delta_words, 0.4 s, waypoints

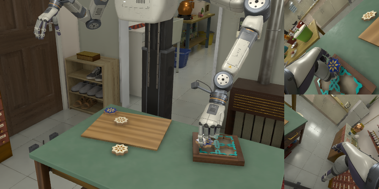R -467 303 1499, 0 100 0, -54 0 -84, 96, tips 15 -12 123, 21 106 124, 4 106 125, -13 107 122, -28 104 102. L 238 569 932, 0 100 1, 51 -1 86, 29, tips 15 -17 124, 15 -78 125, 7 -45 63, -10 -43 55, -22 -42 51. Base. Camera 631, 0 39 92, 100 -1 0

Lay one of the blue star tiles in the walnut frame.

R right 0 L right 15 down 9 near 5 tipaway 0 close 15t501483497i502517497r500501500l501501501
